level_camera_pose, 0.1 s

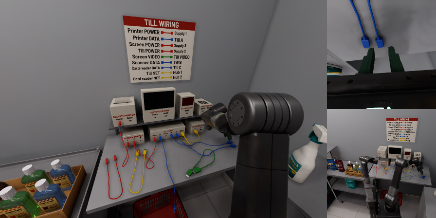R 415 450 570, 49 87 10, -19 0 98, 27. Base. Head 60 24. Camera 1426, 0 41 91, 100 0 0
R604613392549587510481500598027 B500500500 E500500

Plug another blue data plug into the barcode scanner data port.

R605614393549587510479500598027 E499500
